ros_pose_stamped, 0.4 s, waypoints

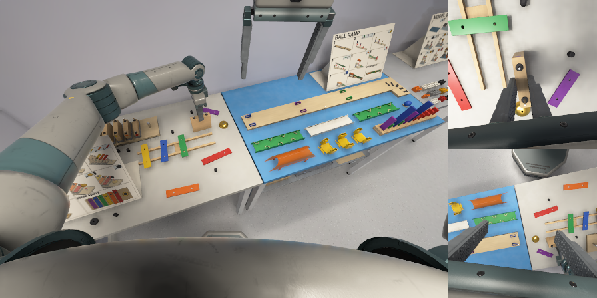R 511 -108 1268, 0 0 -100, 0 100 0, 128. L 714 130 878, 0 1 -100, 93 36 1, 21. Base. Head 1 58. Camera 126 1 1539, 52 1 -85, 2 -100 0
right_pose: {position: {x: 0.5109, y: -0.1084, z: 1.2678}, orientation: {x: 0.000, y: -1.000, z: 0.000, w: 0.001}}
right_gripper: {position: 0.1280}
left_pose: {position: {x: 0.7138, y: 0.1301, z: 0.8784}, orientation: {x: -0.566, y: -0.824, z: -0.004, w: 0.001}}
left_gripper: {position: 0.0213}
base: {forward: 0.0000, left: 0.0000, turn_left: 0.000}
head: {pan: 0.021, tilt: 1.019}

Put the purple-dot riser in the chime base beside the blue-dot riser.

right_pose: {position: {x: 0.5110, y: -0.1083, z: 1.2678}, orientation: {x: 0.000, y: -1.000, z: 0.000, w: 0.001}}
left_pose: {position: {x: 0.7133, y: 0.1353, z: 0.8892}, orientation: {x: -0.559, y: -0.829, z: -0.002, w: 0.002}}
left_gripper: {position: 0.0000}
base: {forward: -0.0001, left: -0.0001, turn_left: 0.000}
